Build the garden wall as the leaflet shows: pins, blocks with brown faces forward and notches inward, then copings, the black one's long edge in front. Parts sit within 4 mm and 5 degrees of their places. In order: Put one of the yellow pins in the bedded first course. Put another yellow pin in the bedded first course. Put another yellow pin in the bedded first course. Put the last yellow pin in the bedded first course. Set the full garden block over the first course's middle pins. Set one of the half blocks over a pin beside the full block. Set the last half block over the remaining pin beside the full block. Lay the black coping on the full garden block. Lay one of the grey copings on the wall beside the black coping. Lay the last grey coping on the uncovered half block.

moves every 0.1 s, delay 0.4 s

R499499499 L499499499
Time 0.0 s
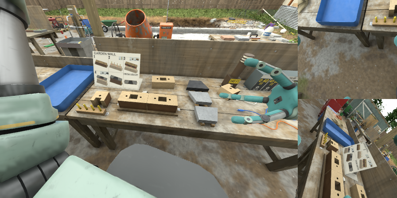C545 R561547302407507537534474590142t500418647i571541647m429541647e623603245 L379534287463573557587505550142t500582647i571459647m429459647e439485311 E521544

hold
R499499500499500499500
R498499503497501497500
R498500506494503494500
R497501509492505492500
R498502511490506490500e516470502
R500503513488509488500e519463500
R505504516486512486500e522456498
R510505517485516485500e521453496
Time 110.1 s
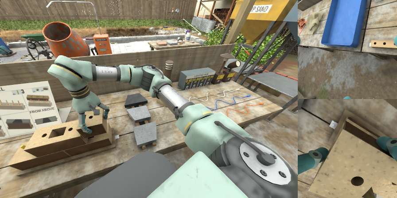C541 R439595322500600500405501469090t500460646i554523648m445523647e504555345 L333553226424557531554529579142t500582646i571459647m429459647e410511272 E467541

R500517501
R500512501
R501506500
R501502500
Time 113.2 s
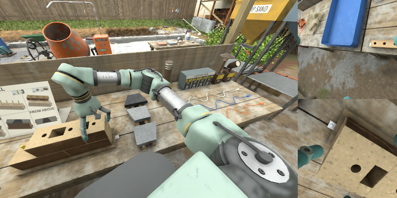C541 R438599322500600501405500469125t500452646i571540647m429541647e503558346 L333553226424557531554529579142t500582646i571459647m429459647e410511272 E467541

R521500520500476500500
R522501520499475500500
R522501520499475500500
R522502520499476500500
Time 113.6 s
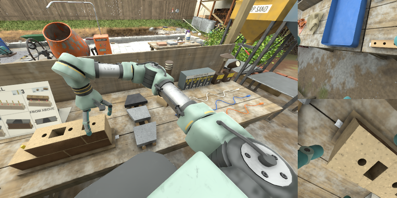C541 R443593325501600501412501452125t500452646i571541647m429541647e509551348 L333553226424557531554529579142t500582646i571459647m429459647e410511272 E467541

R521502520500476500500
R521502520500476500500
R522501520500475500500
R522502520500475499500
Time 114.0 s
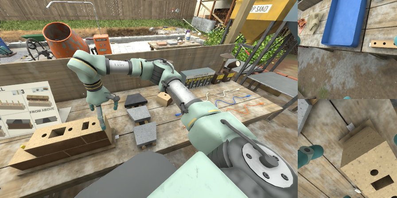C541 R450593332500600501429500429125t500452646i571541647m429541647e518550351 L333553226424557531554529579142t500582646i571459647m429459647e410511272 E467541

R522502520500475499500
R522503520500476499500
R521504520500476500500
R522506520500476500500
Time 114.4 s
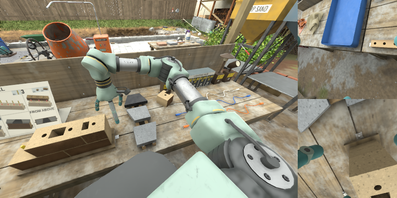C541 R457594338500600501452500412125t500452646i571541647m429541647e526548353 L333553226424557531554529579142t500582646i571459647m429459647e410511272 E467541

R522507520500475500500
R522507520499475500500
R521507520499475500500
R521507521500476500500
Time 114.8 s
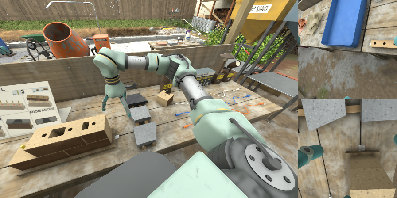C541 R464595344500600501479501402125t500452646i571541647m429541647e535546354 L333553226424557531554529579142t500582646i571459647m429459647e410511272 E467541

R522508520500476500500
R522508520500476500500
R522508520500475500500
R522508521500475500500
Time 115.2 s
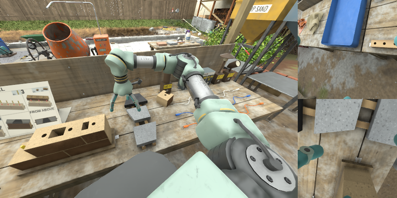C541 R471597350500600500508500400125t500452646i571541647m429541647e543545355 L333553226424557531554529579142t500582646i571459647m429459647e410511272 E467541

R521508520500475500500
R521508520500476500500
R521508520500476500500
R522507520500475500500
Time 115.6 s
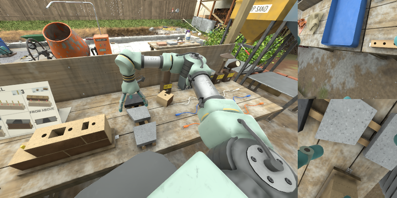C541 R478599356500600500533500405125t500452646i571541647m429541647e548545354 L333553226424557531554529579142t500582646i571459647m429459647e409511272 E467541

R522508520500475500500
R522507520500475500500
R522508520500476500500
R521507521500476500500
